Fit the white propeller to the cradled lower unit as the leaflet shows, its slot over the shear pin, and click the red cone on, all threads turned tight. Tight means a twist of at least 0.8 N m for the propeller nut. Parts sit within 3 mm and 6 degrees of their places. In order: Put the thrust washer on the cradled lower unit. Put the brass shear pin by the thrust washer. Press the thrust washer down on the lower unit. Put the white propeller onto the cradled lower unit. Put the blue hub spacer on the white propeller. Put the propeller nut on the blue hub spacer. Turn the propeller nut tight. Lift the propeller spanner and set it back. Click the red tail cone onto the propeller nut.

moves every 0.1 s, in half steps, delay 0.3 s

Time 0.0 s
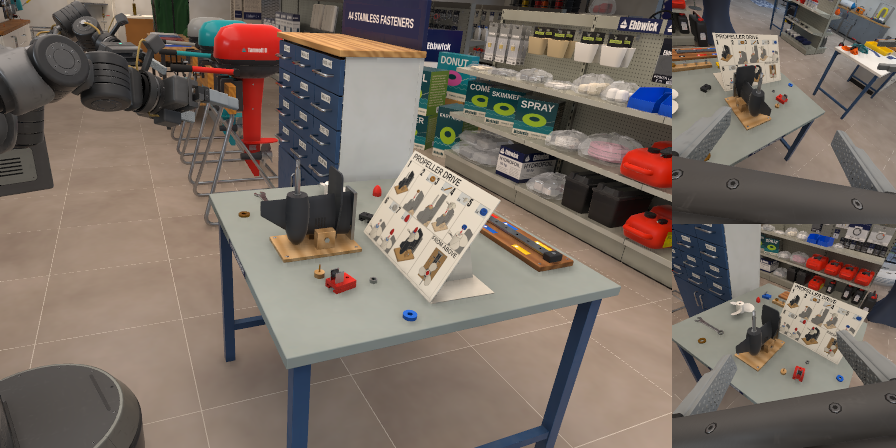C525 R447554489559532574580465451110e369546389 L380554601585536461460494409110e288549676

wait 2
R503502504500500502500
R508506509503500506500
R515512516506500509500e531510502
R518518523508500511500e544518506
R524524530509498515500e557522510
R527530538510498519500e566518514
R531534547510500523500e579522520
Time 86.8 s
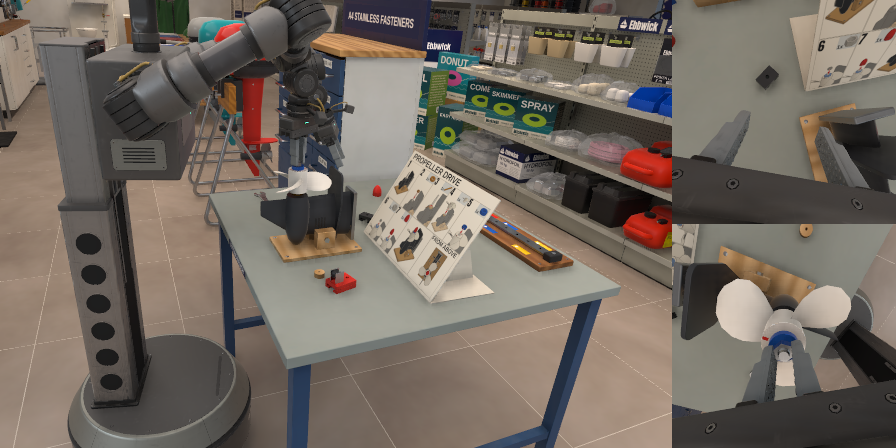C525 R483606576499600501427500432018e486512518 L514618624542591497492500400072e465528677

R501500496500566500500
R501500496500558500500
R501500496498538500500
R501500496498518500500
R500500498500498500500
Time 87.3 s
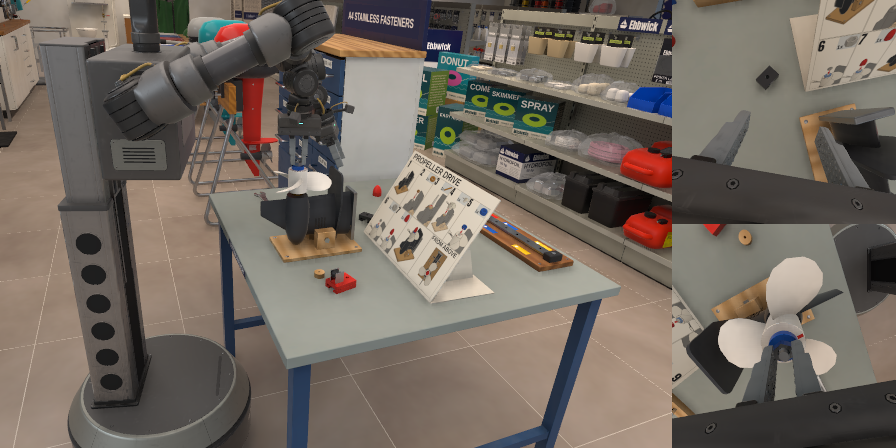C525 R483606576500600501400500491018e487514518 L515618624542591497492500400072e465528677

hold
hold
hold
hold
R500500498500498500516 L487496506500498500500
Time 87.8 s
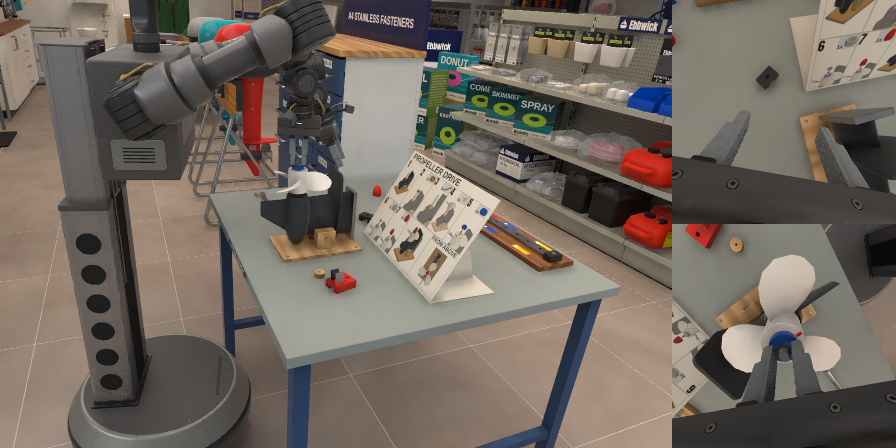C525 R483606576500600501400500501018e487515517 L515618624542591497492500400072e465528677

R500498498 L472490515498494502468
R500488498500496500500 L450488529493482505500
R503476495500494500500 L434488541487470508500
R512462490501484496500 L425498548482456511500
R523454480501470492500 L424510551480448514500
R536456463500452488500 L424522551480442514500e466508549
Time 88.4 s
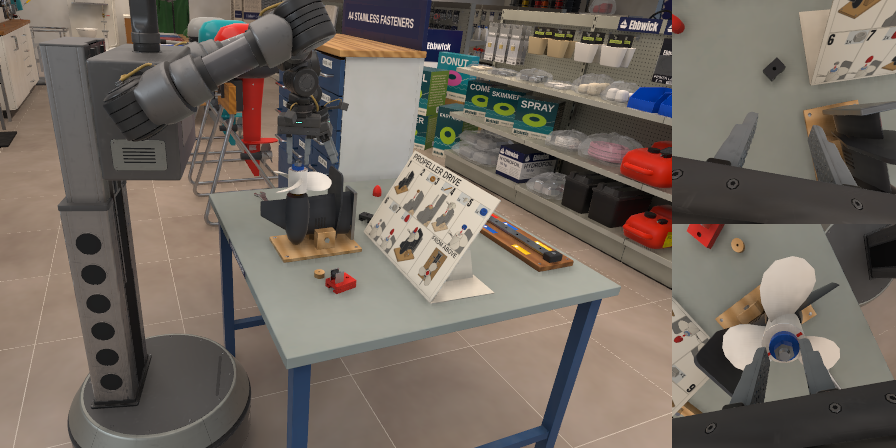C525 R484604575500600501400500499034e487513517 L506617629540592497503496400042e461527683

R548466451499438484500 L426532550481440516500e468512547
R557480443499430482500 L431540547481440516500
R560492440496426480500 L433548547482440515500
R564504439492428479500e492494445 L437552546484440515500
R561512442490428479500e495498448 L439554546486440515500
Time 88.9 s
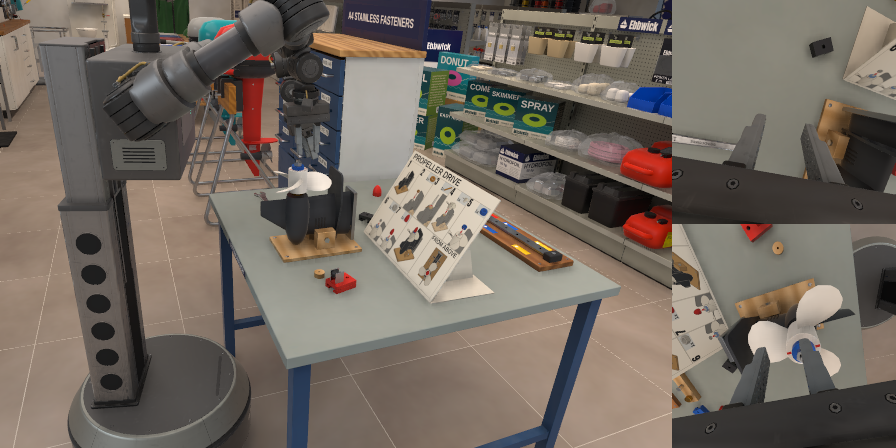C525 R493595566510599503409510459034e483506506 L488622641530595498549482415040e452529695

R561516442488428480500e499506449 L441556545486438515500
R559520442488428478500e502514445 L441558543488440514500
R559526442486430478500e503518449 L445560543490440514500
R559526442484432479500 L445562543493440516500
R559526442480432477500 L445562543493438516500e468560534
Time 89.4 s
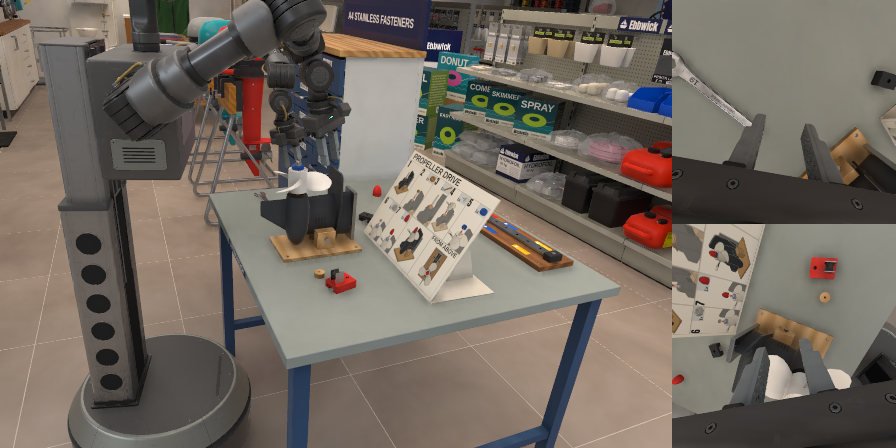C525 R508598552524597506453517413034e483507492 L473636652519598498587482454040e445539705

R557526445480434477500 L443562543494438513500e460560538
R553522447480442479500 L443560543496438513500
R548516451485452482500 L443558543496438513500e453554533
R536510463490470488500 L444552541498444513500e451554533
R522506476495484493500 L448548538500454510500
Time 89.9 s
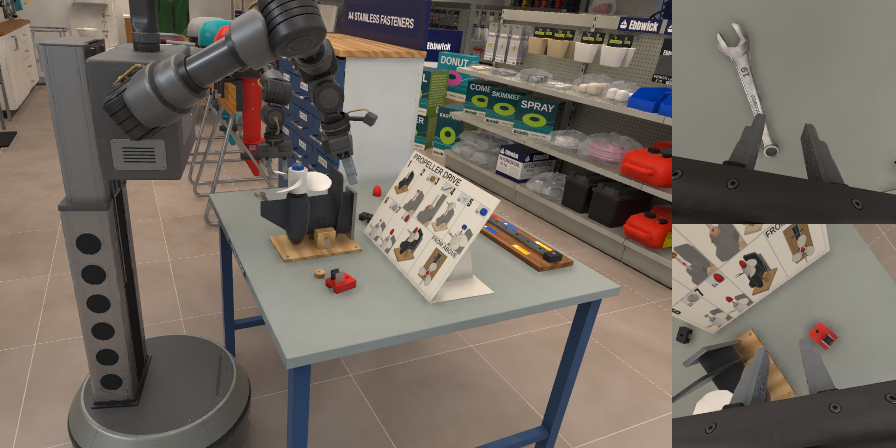C525 R521604540536593508504507400034e483511482 L461649662509600499600491500040e439550712

R510502490 L461536530499470506500
L473522521501484504500
L487510508500494502500
hold
hold
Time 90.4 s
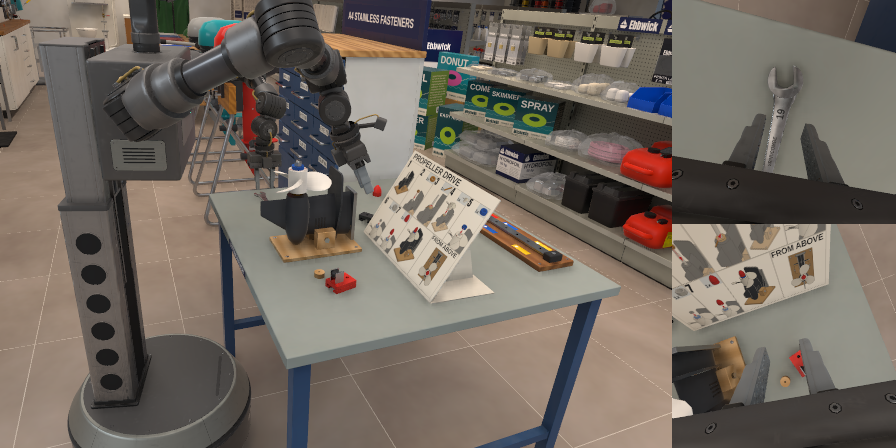C525 R527606533541591510523500403034e483515474 L448661671500600500592500538040e427562719

hold
hold
hold
L503504493
R500500500 L506510487
